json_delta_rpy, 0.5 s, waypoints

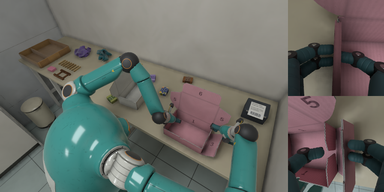R 529 -329 112, 29 42 -86, 26 -90 -35, 37, tips 0 -28 130, 12 26 130, -12 27 131. L 471 -67 39, 63 17 -76, 26 -97 0, 4, tips 0 12 128, 12 -10 129, -12 -10 129. Base. Camera 19 -471 855, 38 59 -71, 78 -61 -10

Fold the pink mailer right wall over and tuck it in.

{"right": {"position": {"x": -15.6, "y": 69.3, "z": 15.0}, "rotation": {"roll": 14.9, "pitch": 2.1, "yaw": -1.0}, "grip": 0.29, "thumb": {"thumb_x": 0.0, "thumb_y": -0.3, "thumb_z": 0.7}, "index": {"index_x": 0.0, "index_y": -1.1, "index_z": 0.6}, "middle": {"middle_x": 0.0, "middle_y": -2.3, "middle_z": 0.2}}, "left": {"position": {"x": -0.6, "y": 0.1, "z": -7.4}, "rotation": {"roll": 0.0, "pitch": 0.5, "yaw": -0.1}, "grip": 0.00, "thumb": {"thumb_x": 0.0, "thumb_y": -10.9, "thumb_z": -7.0}, "index": {"index_x": 0.0, "index_y": 9.6, "index_z": -4.5}, "middle": {"middle_x": 0.0, "middle_y": 9.5, "middle_z": -5.1}}, "base": {"forward": 0.2, "left": -0.1, "turn_left": 0.0}}
